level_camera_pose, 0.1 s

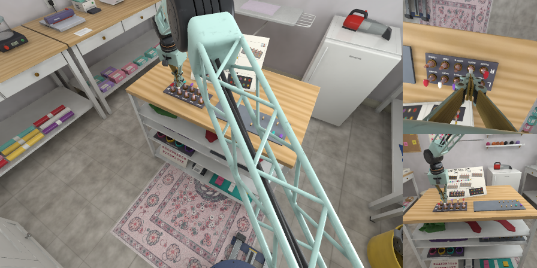R -124 693 893, 9 98 15, -86 0 51, 0. Camera 778, 0 80 60, 100 0 0
R469673473509598515414500551000

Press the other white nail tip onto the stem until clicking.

R472669471509598515414500551020
